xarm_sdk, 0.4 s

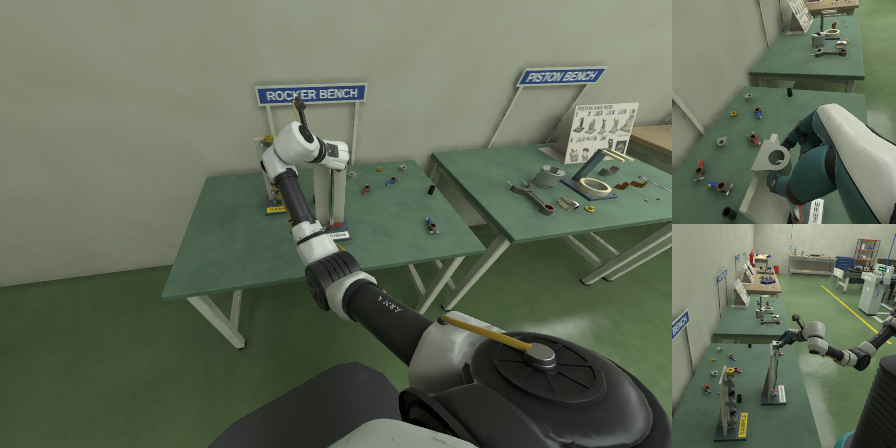R 659 -315 340, 67 -20 -72, -28 -96 1, 16, tips 15 25 125, 15 66 126, 7 45 63, -10 42 56, -22 42 51. Base. Head -26 44. Camera 86 -39 703, 62 -32 -72, -44 -90 2
arm.set_servo_cartesian([659.1, -314.7, 340.1, 179.4, -44.1, -15.9])
arm.set_gripper_position(138)
arm.move_thumb(14.6, 24.7, 124.6)
arm.move_index(14.8, 65.9, 125.5)
arm.move_middle(6.8, 44.7, 62.5)
arm.move_ring(-10.3, 42.2, 56.1)
arm.move_little(-21.9, 41.6, 50.8)
base.move(0.0, 0.0, 0.0)
head.move(-26.3, 43.7)

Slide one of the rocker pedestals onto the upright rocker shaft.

arm.set_servo_cartesian([659.3, -315.2, 329.7, 179.3, -44.5, -15.9])
arm.set_gripper_position(3)
arm.move_thumb(16.9, 48.9, 117.4)
arm.move_index(19.0, 41.5, 116.7)
arm.move_middle(6.8, 45.0, 63.2)
arm.move_ring(-10.5, 42.4, 55.9)
arm.move_little(-21.5, 41.6, 50.8)
base.move(0.1, 0.0, 0.0)
head.move(-26.2, 43.7)
